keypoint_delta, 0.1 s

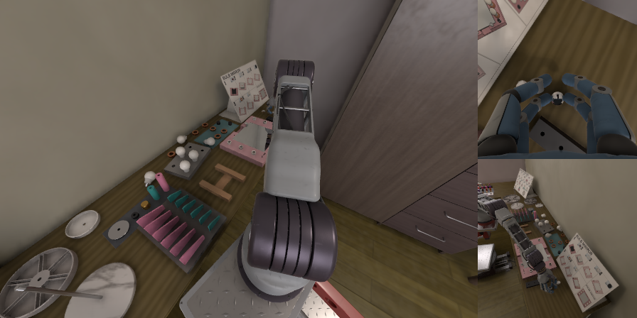R 233 537 982, 2 86 52, 100 0 -4, 15, tips 18 -16 146, 18 15 146, -18 18 147, -18 -18 147. Base. Camera 571, 0 72 70, 100 0 0

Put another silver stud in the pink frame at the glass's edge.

R493476492490501496499500500t500499501i500502501m500499500r500501500 B500500500
